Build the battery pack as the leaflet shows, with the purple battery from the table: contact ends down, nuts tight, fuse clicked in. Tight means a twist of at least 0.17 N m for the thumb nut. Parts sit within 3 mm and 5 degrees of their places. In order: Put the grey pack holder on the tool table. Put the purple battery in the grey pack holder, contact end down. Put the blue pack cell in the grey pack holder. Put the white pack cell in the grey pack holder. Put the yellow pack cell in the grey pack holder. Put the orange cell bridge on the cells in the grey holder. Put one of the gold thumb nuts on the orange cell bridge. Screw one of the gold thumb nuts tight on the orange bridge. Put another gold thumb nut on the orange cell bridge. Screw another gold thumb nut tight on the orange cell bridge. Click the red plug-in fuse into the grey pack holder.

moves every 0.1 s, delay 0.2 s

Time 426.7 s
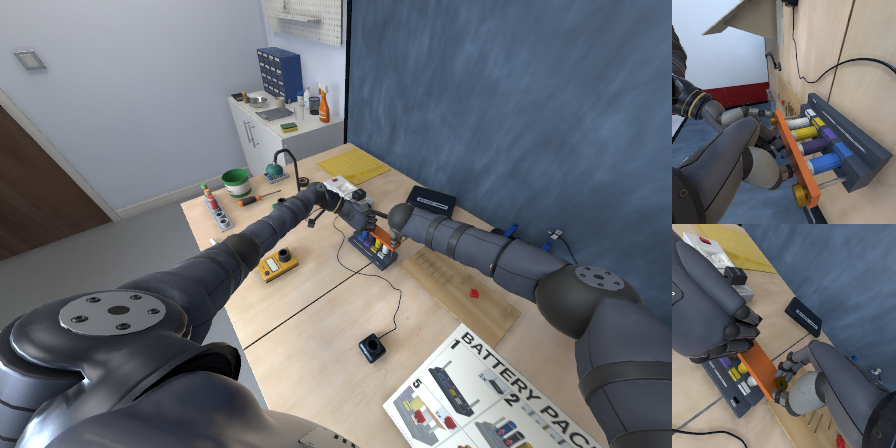C546 R547643370500600500547500588017t514530625i526561626m506563626r489543556l478542550e579572283 L529645390568559542447501585002t515466624i516441625m507457574r491460566l478461560e446605326 E529546

Rt500494499i500508499m500507499r500499502l500499501 Lt504499500
Rt500490500i499514499m500510500r500498504l500499503
Rt501492500i498510499m500507500r501497505l501498506
Rt501496500i498504500r500499506l501499504
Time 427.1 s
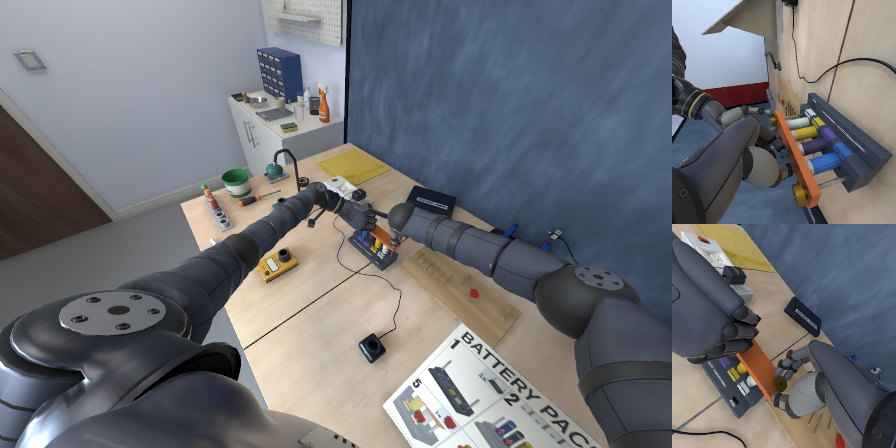C546 R548643370500600500547500588027t514525624i526567625m506569625r490542557l478541551e579572283 L529645390568560543447501585001t515465625i516441626m507457574r491460566l478461560e445605326 E529546

Rr500500504
Rr500500504l500500502
Rr500500502 Lt504499499
Rr500500502
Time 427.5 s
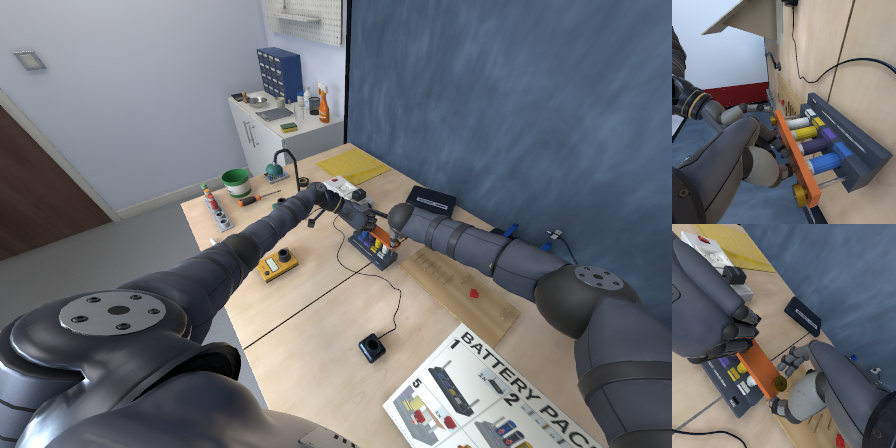C546 R547643370500600500547500588039t515520624i524574625m506574625r490541563l478540556e579572283 L529645390568559543447501585001t515465625i516441626m507457574r491460566l478461560e445605326 E529546

Rl500500502
L498514500i501502500
Rl501500501
hold
Rl501499501
hold
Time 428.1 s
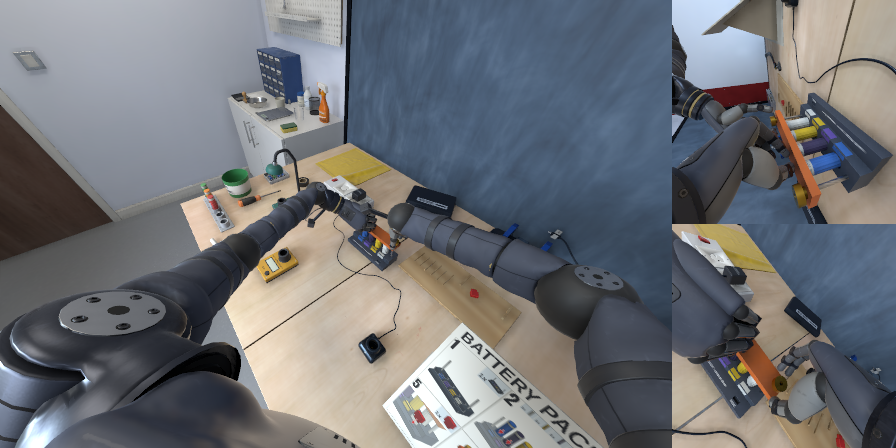C546 R547643370500600500547500588039t515519624i524574625m506574625r490541566l479539560e579572283 L529645390568560542447501585001t515465624i516441626m507457574r491460566l478461560e445605326 E529546

Li502503500
R500502502499493500500t500504500i500495500m500495500e506507495 Lt504500501
R500502502499475500500
R502502501500462500500 Li502502499
R502502501500460501500t500503500l500500499
R501502502500462501500t500499500
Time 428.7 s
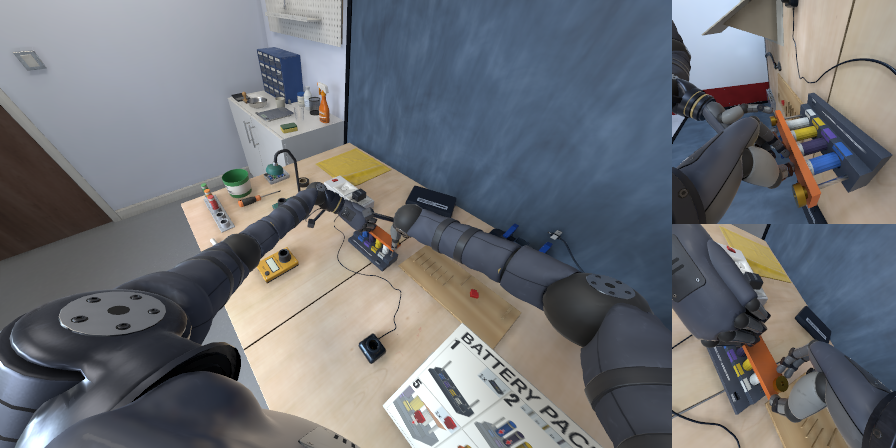C546 R547644370501600499517501598031t515523624i524569625m506569625r490541566l479539560e585574280 L529646390568560542447501585001t515464624i516441626m507457574r491460566l478461560e446605326 E529546

R501501503500475501500t500501500i500498500m500499500
R501501503500490500500t500507499i499496499m500496499r500500498l500500499
R501502502500498500500t500500501i499500500m500499500r500500501l500500501
Rt500499500i500502500m500502500r500500501l500500501 Lt504501500
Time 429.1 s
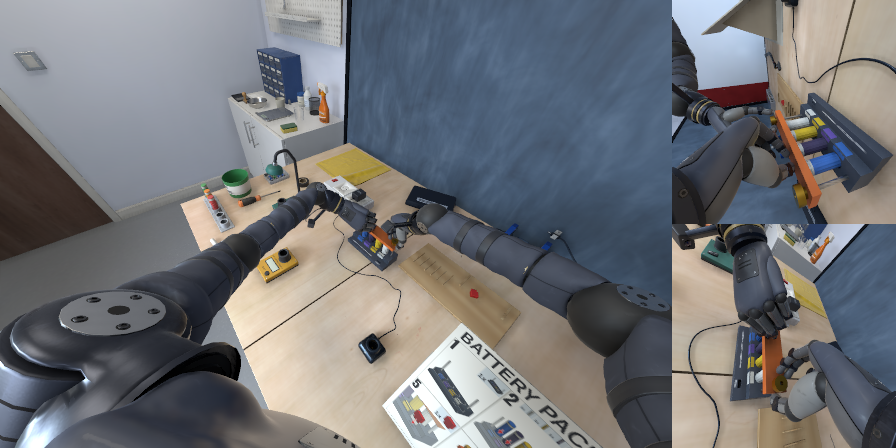C546 R547644370500600499480501598027t515525624i524567625m506568625r490540565l479539559e589575278 L529646390568560543447501585001t515464625i516441626m507457574r491460566l478461560e445605326 E529546

Rt500497501m500503501
hold
hold
R500501502e499490504
Re498482506 Lt503501500i501502499
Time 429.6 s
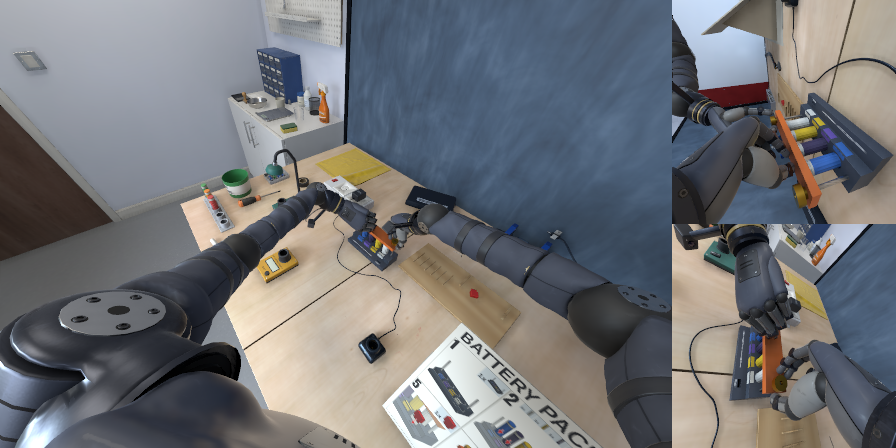C546 R547644370500600500480500598030t515524625i524569625m506570625r490540566l478539560e589575278 L529646390568560542447501585001t515465624i516441626m507457574r491460566l478461560e445605326 E529546

R500501503e496481507
Re496483505 L498514500
hold
Re499495501
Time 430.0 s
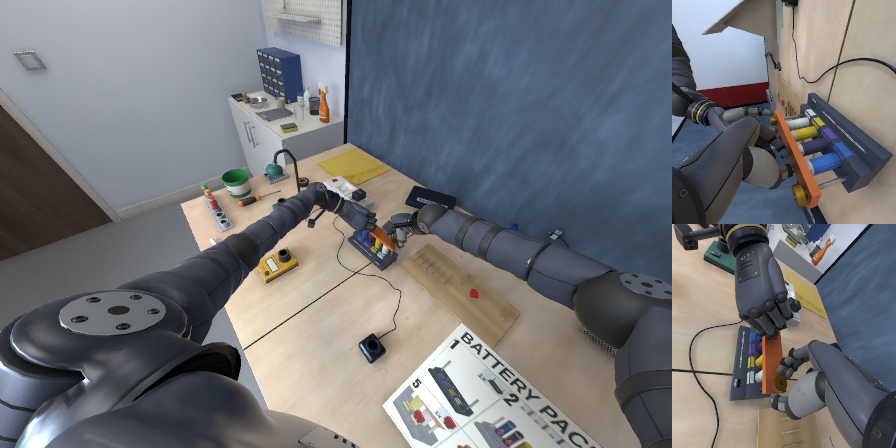C546 R547644370500600500480500598030t515524625i524569625m506570626r490540566l478539560e588567280 L529646390568560542447501585001t515465624i516441625m507457574r491460566l478461560e445605326 E529546

hold
hold
Rt500506500i500497500m500495500 Lt504501501
Ri500496500
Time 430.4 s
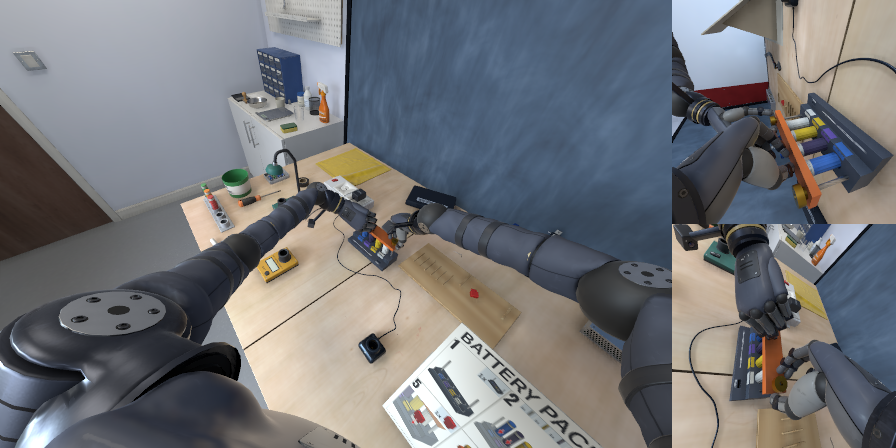C546 R547644370500600500480500598030t515524625i524569625m506570626r490540566l478539560e587566281 L529646390568560543447501585001t515465624i516441625m507457574r491460566l478461560e445605326 E529546

Rt500506500m500494500
Rt500505500i500496501m500494500 Li501503500
Rt500500499i500496501m500494500
Ri500495500m500499499
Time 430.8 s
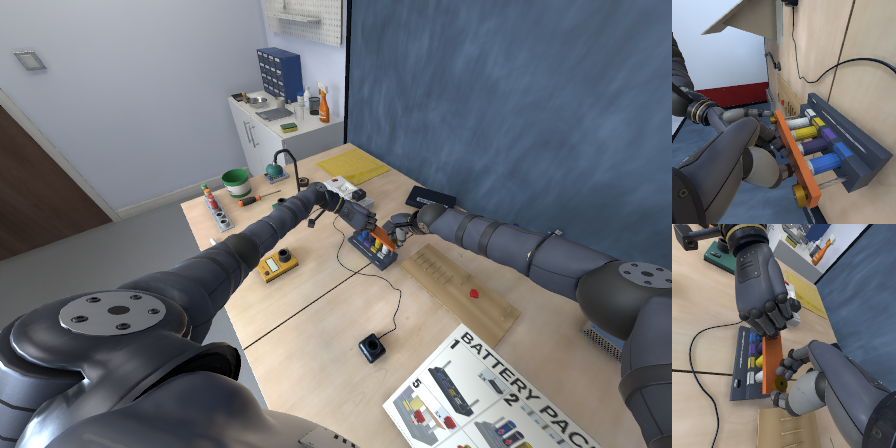C546 R547644370500600500480500598020t515529625i524565625m506564626r490540566l478539560e587566281 L529646390568560543447501585001t515465624i516441625m507457574r491460566l478461560e445605326 E529546

Rt500508498i499496499m500496498 L498514500
Rt502522494i499491497m499491496r500500498l501500498
Rt503527492i498489496m499488495r500500497
Rm499488495r500500497l501500497 Lt504501500
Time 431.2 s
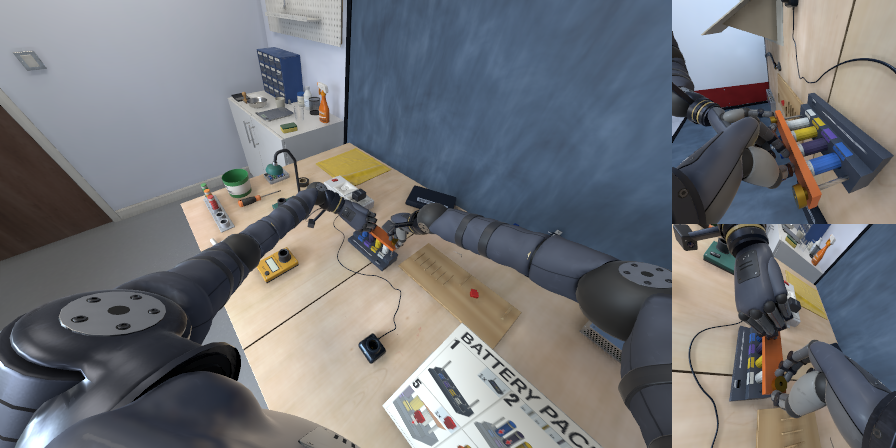C546 R547644370500600500480500598017t515530624i524563626m506562625r490540566l479539559e587566281 L529646389568560542447501585001t515465625i516442625m507457574r491460566l478461560e445605326 E529546

R500502502500501500500t503524492i498488496r500500497 Li501502500
R500502502500508500500r500500497l501500497 Li501501500
R500502502500515500500r500500497
R500502502499518500500e493493503
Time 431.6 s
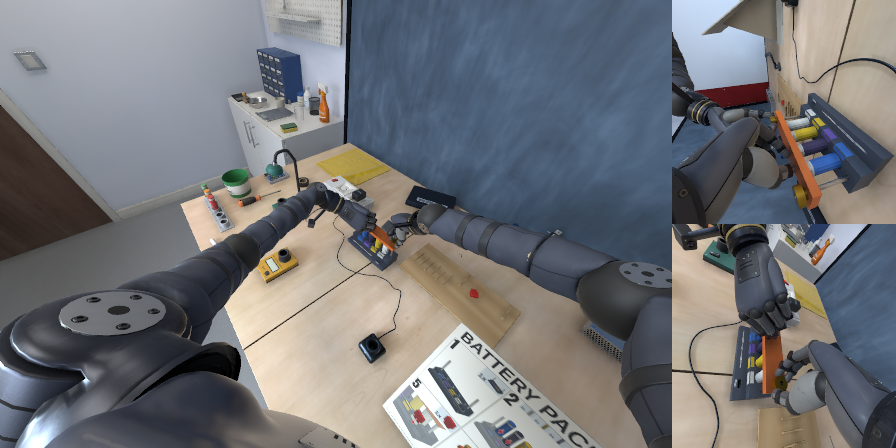C546 R547644370500600500485500599015t514532624i524563626m506562626r490540562l479539556e587565281 L529646389568560542447501585001t515466624i516442626m507457574r491460566l478461560e445605326 E529546

R500502502499519500500t506525490i497488495m500487494r500501497l500500498
R500502502500519500500t508528489i497486495m499485493l500500498
R501501502500517500500t510531487i497486495m499483492r500501497l500501498e495508501
R501501502500511500500t512532486i497485494m499481491 Li501501500
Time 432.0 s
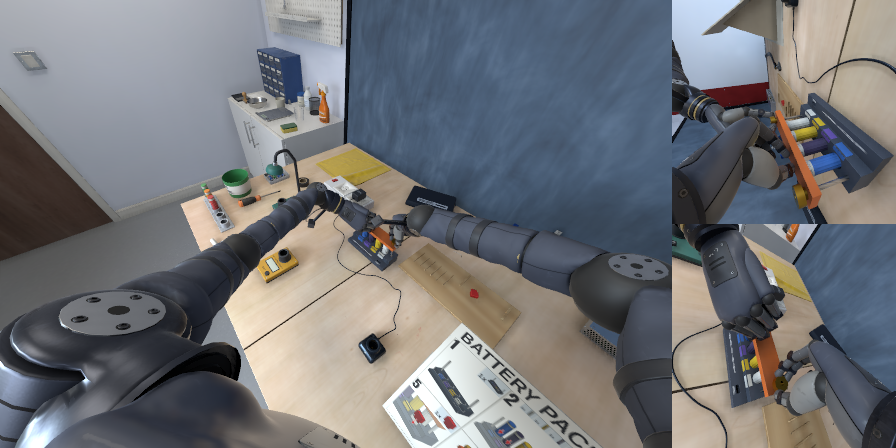C546 R547644369500600500512500599015t510532624i524561625m506563626r490541559l479539553e584564283 L529646389568560542447501585001t515466624i516442626m507457574r491460566l478461560e446605326 E529546

Rr499501498l500501499
Rt514532486l500501499
Li501500500
R501501502500502500500
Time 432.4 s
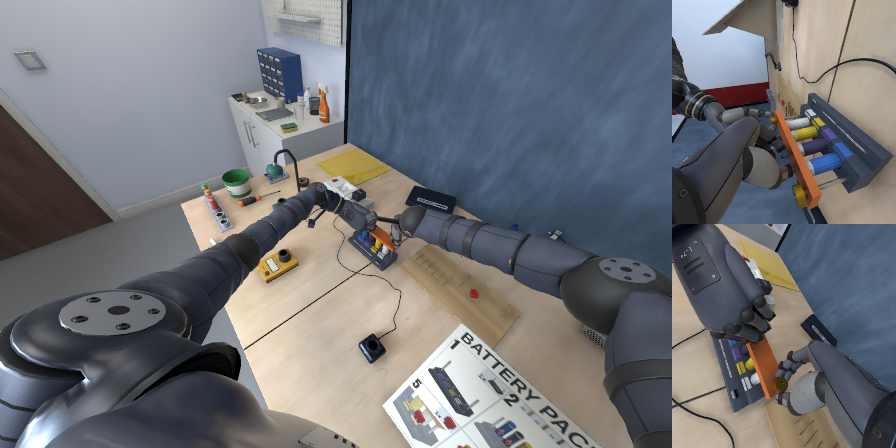C546 R547644370500600500521500598014t509532624i524561625m508563626r490542556l479540552e583566283 L529646389568560542447501585001t515465624i516442626m507457574r491460566l478461560e446605326 E529546

R501501502499508500500t515533485r500501499l500501499e496506501
R501501502499515500500e493511501
R501501502500519500500t516533485e490513502
R501501502500518500500e489513502
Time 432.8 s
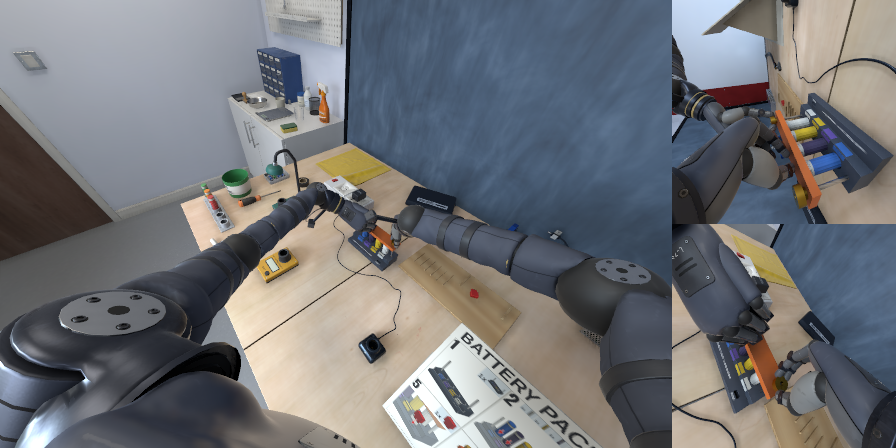C546 R547644370500600500531500595015t510532624i524561625m508563626r490542556l478542551e582568283 L529645389568560542447501585001t515465624i516441626m507457574r491460566l478461560e445605326 E529546

R501502502500512500500
R502502501t512532485m497479490
hold
hold
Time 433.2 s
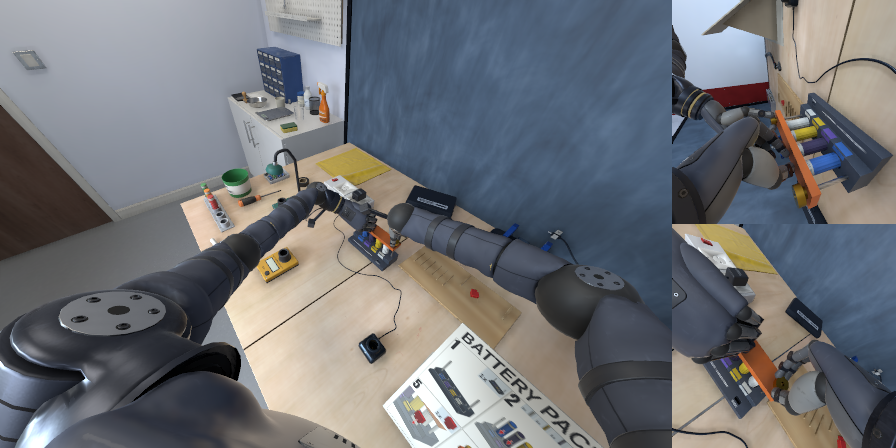C546 R547643370500600500547500588014t517532624i523560625m508564626r490543555l478542550e579572283 L529645389568560542447501585001t515465624i516441626m507457574r491460566l478461560e446605326 E529546

R501501502500500500500t507532486i498487495
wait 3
R501502502500500500500
hold
hold
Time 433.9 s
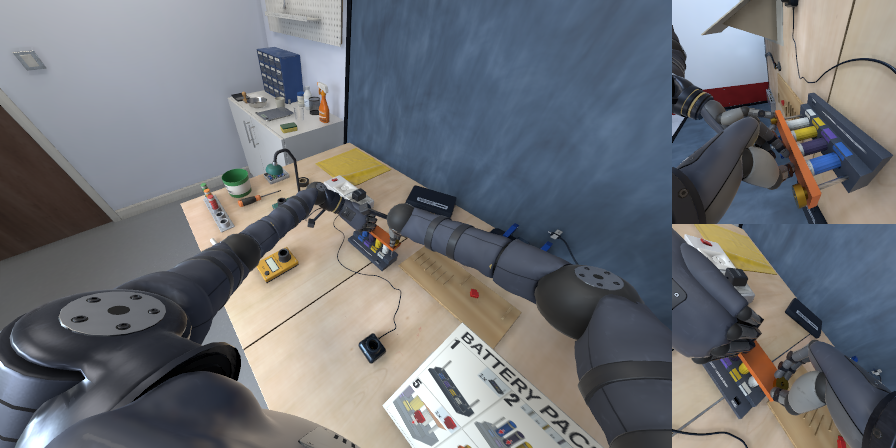C546 R547643370500600501546499589014t518532624i524559625m509563626r490543555l478542550e579572283 L529645389568560542447501585001t515465624i516441626m507457574r491460566l478461560e445605326 E529546

hold
Rt504523491i498492497m497485493 Li501500499
Rt501507498i499498499m499495498
Rt500499500i500501500m501501500
Rt501498500i500502500m501502500
Rt501497500i500503500m501503500
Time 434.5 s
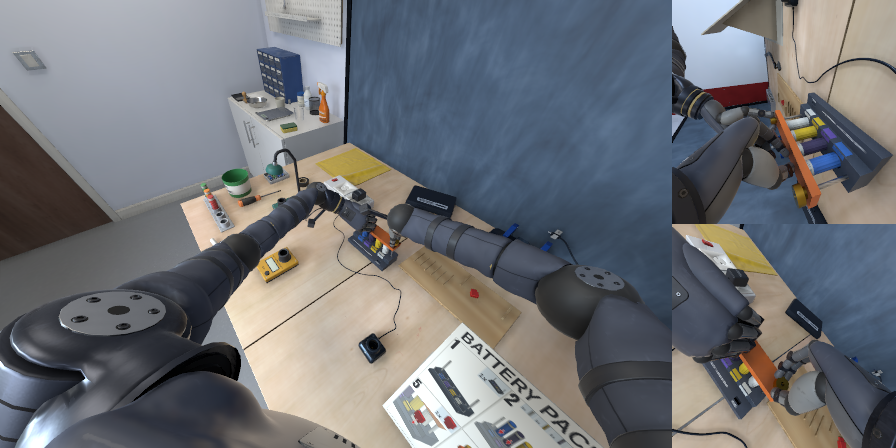C546 R547643370500600501546499589016t517531624i524560625m508564626r490543555l478542550e579572283 L529645390568560543447501584001t515465624i516440625m507457574r491460566l478461560e445605326 E529546

Rt501496500i500504500m500504500r500500501 Lt505501501
Rt499494499i500509500m499505499r500499502l500499501 Li502502501
Rt498496499i500506500m498503499r500498506l501498505 L498515499
Rt498498500m498501500r500499504l500499504
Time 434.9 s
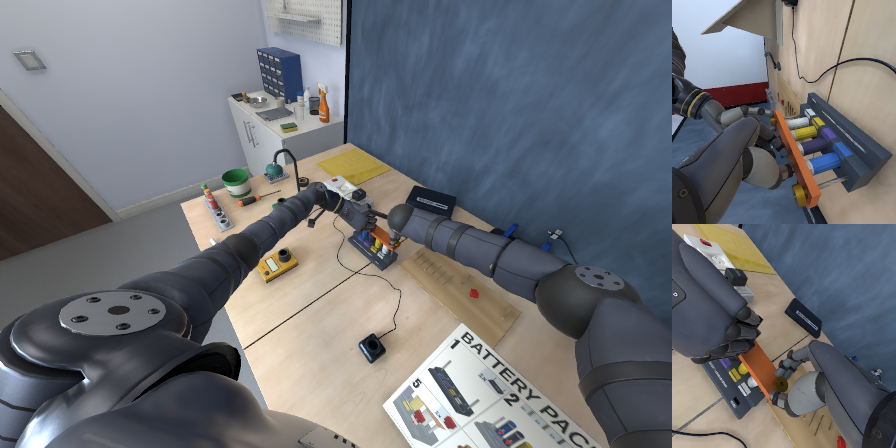C546 R547644370500600501547499589026t518526624i524566625m509569626r490542556l478541551e579572283 L529645390568560543446500584001t515465624i516441625m507457574r491460566l478461560e445605326 E529546

Rr500499507l501499506 L499515500i501501500
R500502502499496500500m499499500
R501502502498480500500t499501500r500500504l501499504e516507491
R502501502499464500500i499500501r500500502
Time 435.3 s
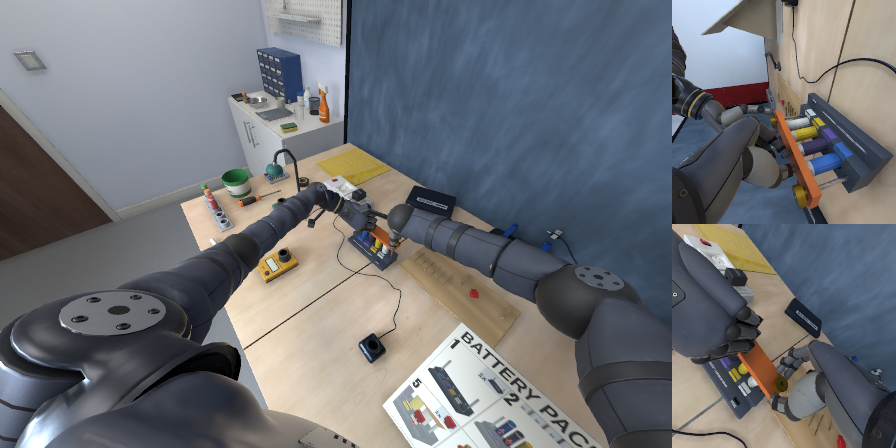C546 R547644370500600501544500590031t516524624i524569625m506570626r490540564l479539557e579572283 L529645390568560543447501585001t515466625i516442625m507457574r491460566l478461560e446605326 E529546

R503502501500460500500
R502502501500461501500
R500502502500472501500
R501501503500487501500 Li501500500
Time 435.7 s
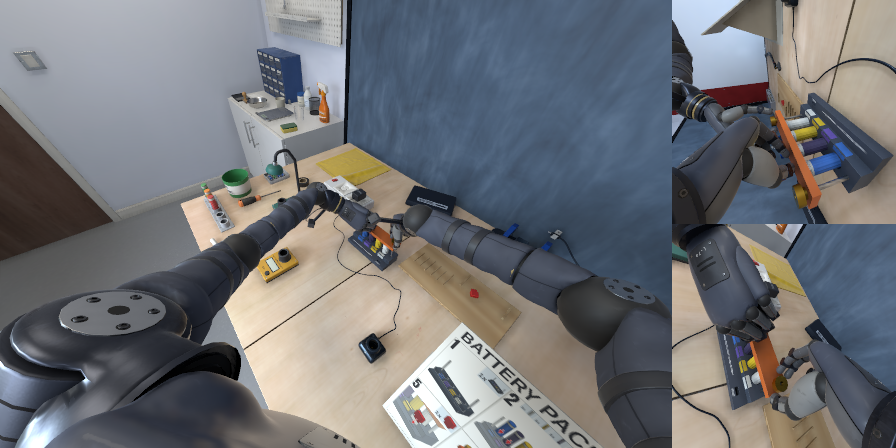C546 R547644369500600499499501600030t515524624i523569626m506569625r490540566l479539559e588574279 L529645390568560543447500585001t515466625i516442625m507457574r491460566l478461560e445605326 E529546

L498514500t504500500
hold
Rt500499500i500501500
R500493502t500492500i500508500m500507500 L498509500t503510499i501490500
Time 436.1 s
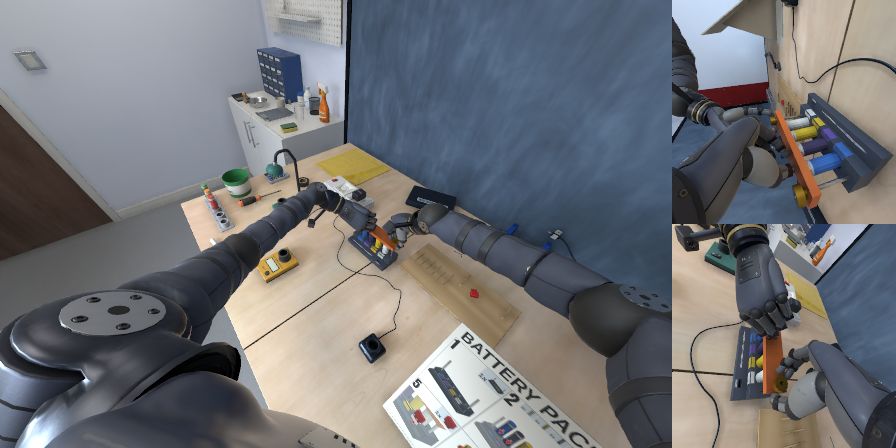C546 R547643369500600500480500598030t515524624i523569626m506569625r490540566l479539559e589575278 L529645389568560543447501585001t515465625i516441625m507457574r491460566l478461560e445605326 E529546

R500480502e506485500 L499501500t503516499i501483500
R504467500500501502500m500506500e512479499 L499497499t502518499i501482500
R511460495499502504500t500498500 L500497499t502514500i501485500
R519457490499504507500 L502490500i500496500
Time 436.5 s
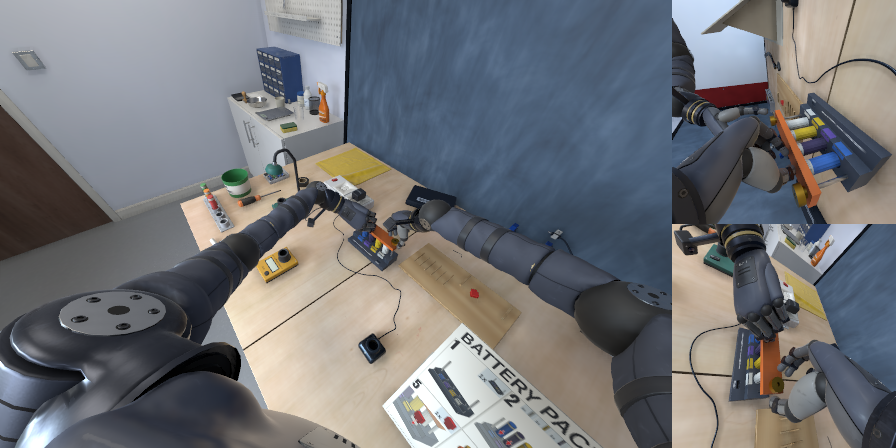C546 R547638369499600500480500598043t515518624i523576626m506576625r490540566l479539559e592569277 L529645389567561542447500585017t516476624i516430625m507457574r491460566l478461560e444604325 E529546

R524457487498505510500 L505477502500499501500t500507500i499503500
R528460486498505512500 L517471507500497501500t498505500i498506500
R531462485498505512500e530486476 L533475513499495502500t498496501
R535466482499505511500 L547481513498493503500t498493501
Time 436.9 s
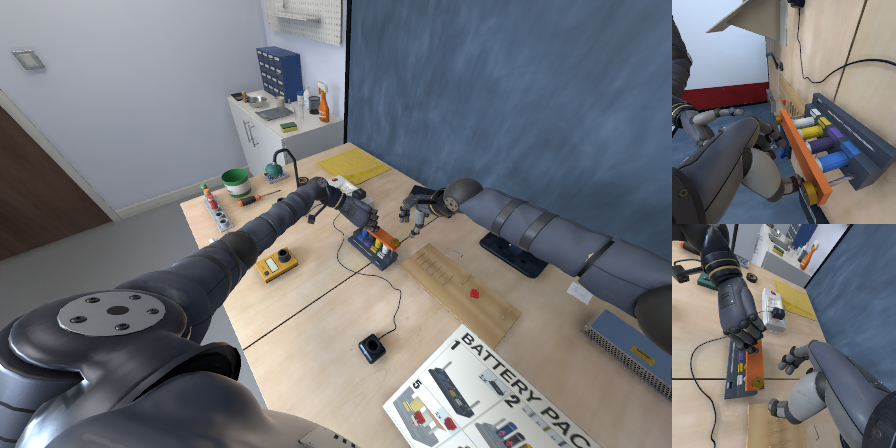C546 R555619365488599498486500599045t515516624i523577626m506577626r490540566l479539559e604563270 L530638389566562543446500584030t517485623i516424625m507457574r491460566l478461560e445602327 E529546

R538469479499505511500 L553484509498492503500
R539473477499504511500 L554489499498491503500
R540475476499504510500 L553494489498490504500
R540479475499504509500 L551499480498489504500e526497496
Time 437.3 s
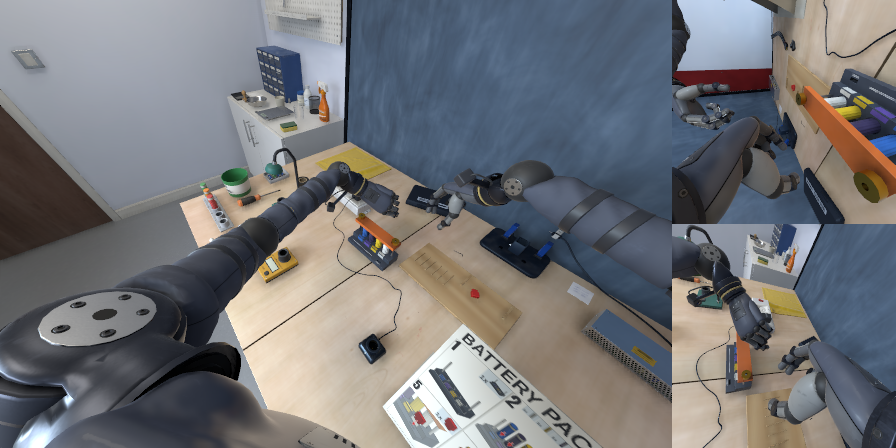C546 R570604357471596499494499600045t515516624i523577626m506577626r490540566l479539559e617559256 L550630394559566547437500578022t515480624i515427625m507457574r491460566l478461560e462595331 E529546

R541481475499504509500 L550502474498490503500e523500494
R542483475499504509500 L548505470498490502500e524503492
R543484474500504509500 L547508467497490502500e525504490
R543484474500504508500 L545508465497491502500
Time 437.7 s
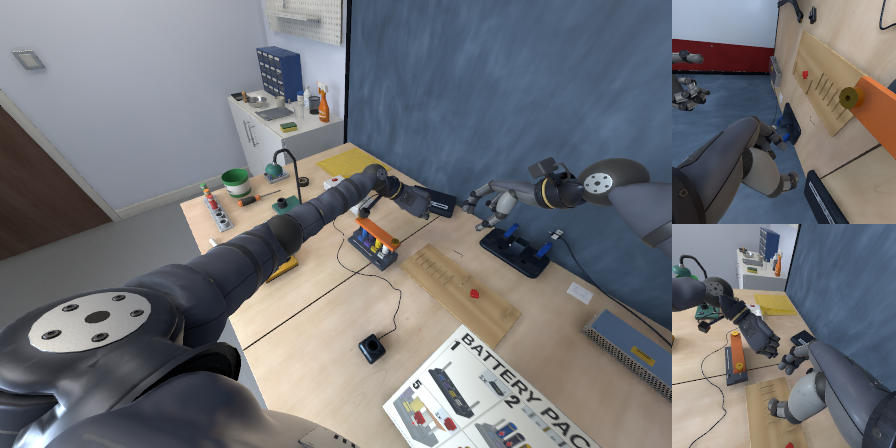C546 R587595346458591500500500600045t515516624i523577626m506577626r490540566l479539559e626559242 L572631386547571553426499568022t515479624i515427625m507457574r491460566l478461560e474595329 E529546

R542485474500503508500 L543508464498491502500
R542484474500503508500e509497473 L541509462498491502500
R542485474500504508500 L539511461497491502500
R542484474501504509500 L535513459496490502500e528497484
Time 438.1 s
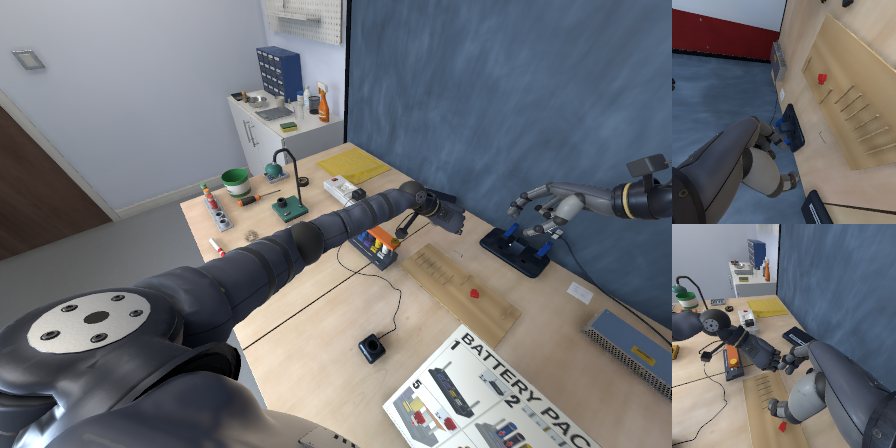C546 R605588335447585503506500600045t515516624i523577626m506577626r490540566l479539559e631560229 L591634371537574556418499557022t515479624i515427625m507457574r491460566l478461560e486596323 E529546

R542485474501504509500 L531514456496490502500e524492487
R539486476500503507500 L523516454497491502500e517493492
R532489479500502506500 L513520452497491502500e510498495
R521492487501502504500 L504523453496491501500e503502496
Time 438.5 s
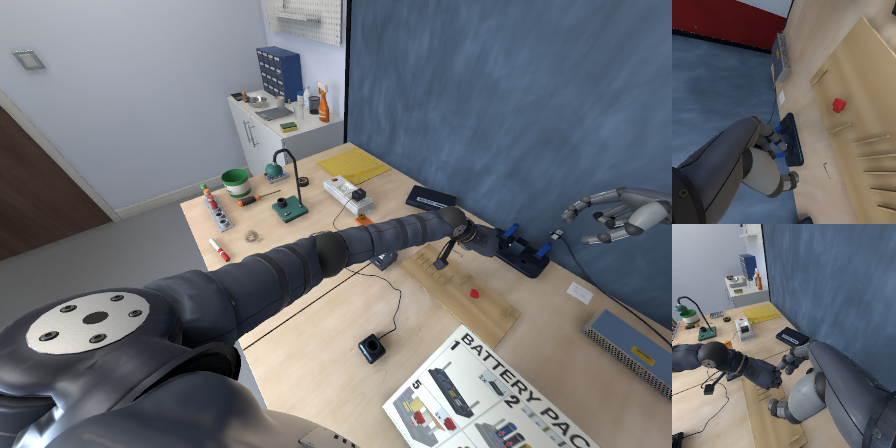C546 R623581324437578508512500599045t515516624i523577626m506577626r490540566l479539559e633559220 L605641353526578556410498545022t515479624i515427625m507457574r491460566l478461560e496594318 E529546

R508496495500501502500 L497524453496492501500e500504497
L495525464497494501500e501506495
R499500501 L497526480498496501500e503509491
L499520492e503508491
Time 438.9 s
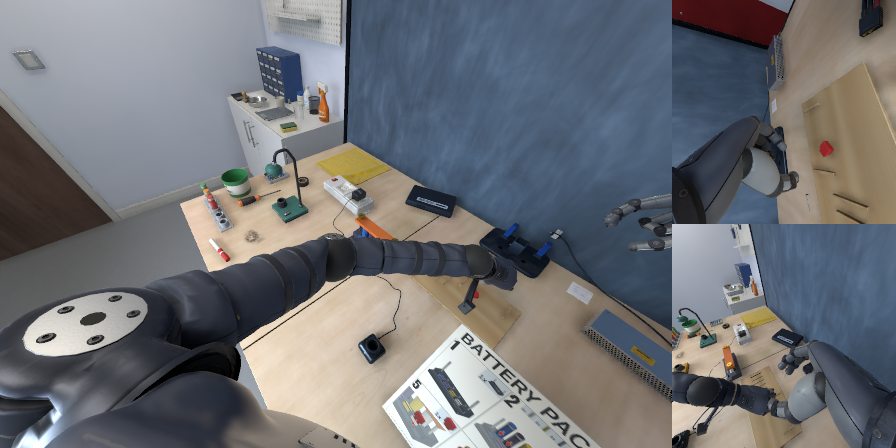C546 R631578319434574509514500599045t515516624i523577626m506577626r490540566l479539559e633559218 L606650333518581556406498534022t515479624i515427625m507457574r491460566l478461560e497595316 E529546

L500509498e501504496
L500501500e500500499
hold
hold
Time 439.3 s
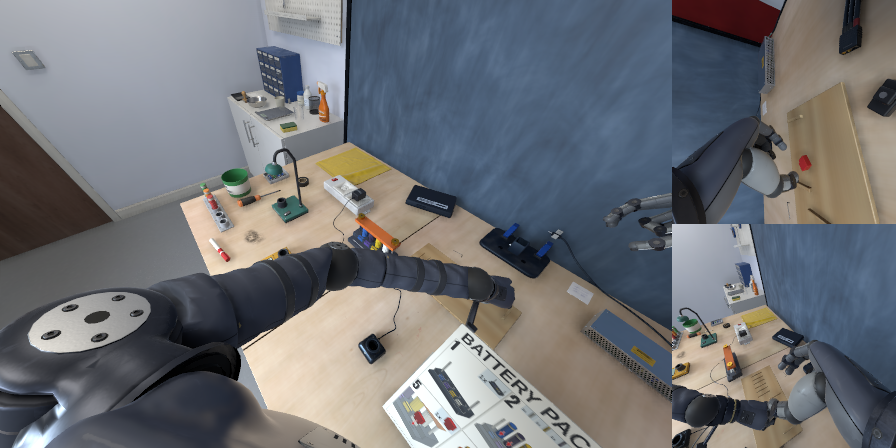C546 R631578319434574509514500599045t515516624i523577626m506577626r490540566l479539559e633559218 L606657330516582555405497531022t515479624i515427625m507457574r491460566l478461560e498597313 E529546

hold
hold
R499499499
R499498498
hold
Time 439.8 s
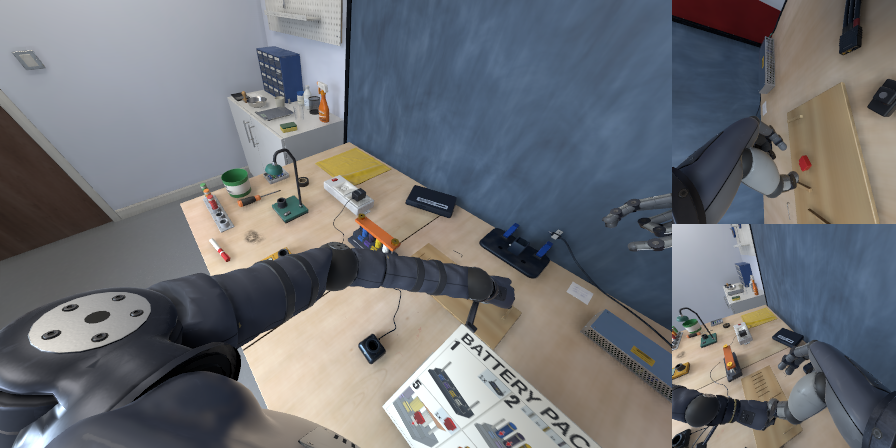C546 R630578319434574509514500599045t515516624i523577626m506577626r490540566l479539559e633559218 L606657330516582555405498531022t515479624i515427625m507457574r491460566l478461560e498598313 E529546

hold
hold
L501509503500499499500
L502517507500498498500
L503520508500499498500
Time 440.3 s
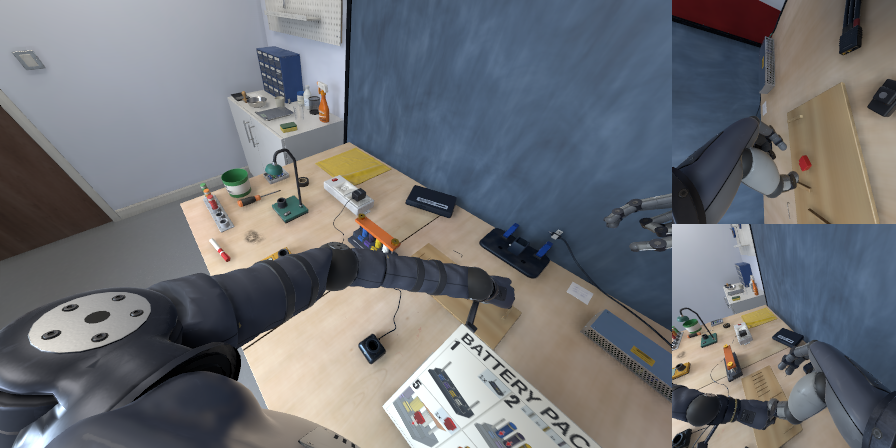C546 R631578319434574509514500599045t515516624i523577626m506577626r490540566l479539559e633559218 L606657330516582555405498531022t515479624i515427625m507457574r491460566l478461560e499598313 E529546

L503519507501499498500
L502517506
L501513505
L501507503
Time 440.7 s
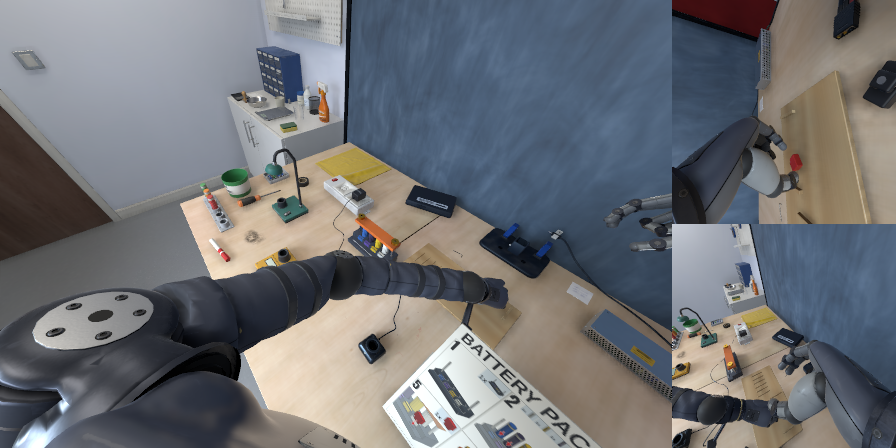C546 R630578319434574509514500599045t515516624i523577626m506577626r490540566l479539559e633559218 L607666333517581556404500529022t515479624i515427625m507457574r491460566l478461560e502600308 E529546

hold
hold
Lt501495499i501504499r499500499l500500499
Lt501490498i501509498m500500497r500500497l501500497
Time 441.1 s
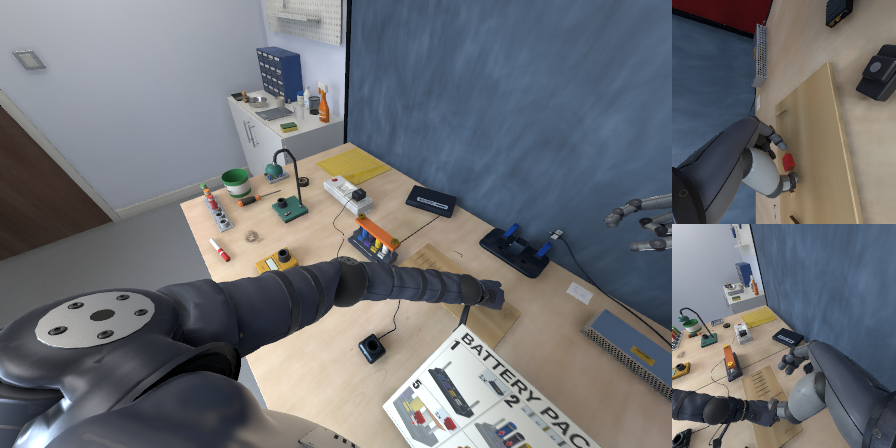C546 R631578319434574509514500599045t515516624i523577626m506577626r490540566l479539559e633559218 L608668334517581556404500529021t514479624i515428625m507457574r490460566l478461560e503600307 E529546

L499501500t502484497i502515497r500500497
L498500499t502483496i502516496m500500497r500500497l501499497
Lt502486497i502513497m500500497r500500497l501500497
Lt501493499i501508499m500500497r500500497l501500498
Lt501498500i500503500m500500497r500500497l500500498
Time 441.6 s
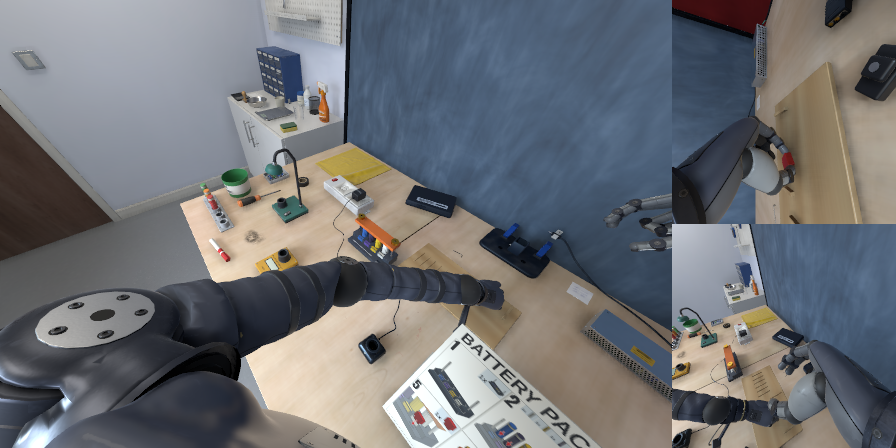C546 R630578319434574509514500599045t515516624i523577626m506577626r490540566l479539559e633559218 L607668334517581556404500529007t515469623i516437623m507457570r490460563l479461556e502601307 E529546

Lm500500497r500500497l500500498
L500501500t501494499i500505499m500500497l500500498
Lm500500497r500499498l500499498
Lt501491498i501508498m500499498
